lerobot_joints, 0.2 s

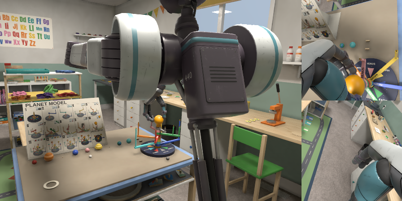R joints 98 54 -62 82 -117 70 -155, 884 -410 352, 1 0 -100, 100 0 1, 119, tips 21 -14 152, 30 130 154, 6 130 155. L joints 113 20 -101 110 81 -95 143, 568 -76 204, -28 -25 -93, -54 -75 37, 49, tips 21 -22 153, 34 -91 154, 9 -92 154. Torso joints 485. Camera -546 316 536, 94 -29 -20, -29 -96 3
{"right_j1.pos": 97.7, "right_j2.pos": 53.6, "right_j3.pos": -62.0, "right_j4.pos": 81.6, "right_j5.pos": -116.5, "right_j6.pos": 70.4, "right_j7.pos": -154.9, "right_grip.pos": 100, "right_thumb_x.pos": 21.3, "right_thumb_y.pos": -13.6, "right_thumb_z.pos": 151.9, "right_index_x.pos": 29.9, "right_index_y.pos": 129.6, "right_index_z.pos": 153.6, "right_middle_x.pos": 5.8, "right_middle_y.pos": 130.3, "right_middle_z.pos": 154.5, "left_j1.pos": 113.3, "left_j2.pos": 19.7, "left_j3.pos": -100.7, "left_j4.pos": 110.3, "left_j5.pos": 81.5, "left_j6.pos": -94.9, "left_j7.pos": 142.9, "left_grip.pos": 41, "left_thumb_x.pos": 20.9, "left_thumb_y.pos": -21.9, "left_thumb_z.pos": 153.3, "left_index_x.pos": 34.0, "left_index_y.pos": -90.6, "left_index_z.pos": 154.4, "left_middle_x.pos": 9.1, "left_middle_y.pos": -91.6, "left_middle_z.pos": 154.1, "t1.pos": 485.0}

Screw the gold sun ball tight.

{"right_j1.pos": 97.7, "right_j2.pos": 53.6, "right_j3.pos": -62.0, "right_j4.pos": 81.6, "right_j5.pos": -116.5, "right_j6.pos": 70.3, "right_j7.pos": -154.9, "right_grip.pos": 100, "right_thumb_x.pos": 21.2, "right_thumb_y.pos": -13.5, "right_thumb_z.pos": 151.9, "right_index_x.pos": 30.0, "right_index_y.pos": 129.5, "right_index_z.pos": 153.6, "right_middle_x.pos": 5.7, "right_middle_y.pos": 130.2, "right_middle_z.pos": 154.5, "left_j1.pos": 113.4, "left_j2.pos": 19.6, "left_j3.pos": -100.7, "left_j4.pos": 110.2, "left_j5.pos": 81.5, "left_j6.pos": -95.0, "left_j7.pos": 142.7, "left_grip.pos": 38, "left_thumb_x.pos": 20.9, "left_thumb_y.pos": -20.6, "left_thumb_z.pos": 153.2, "left_index_x.pos": 34.0, "left_index_y.pos": -83.9, "left_index_z.pos": 154.4, "left_middle_x.pos": 9.1, "left_middle_y.pos": -86.3, "left_middle_z.pos": 154.1, "t1.pos": 485.0}
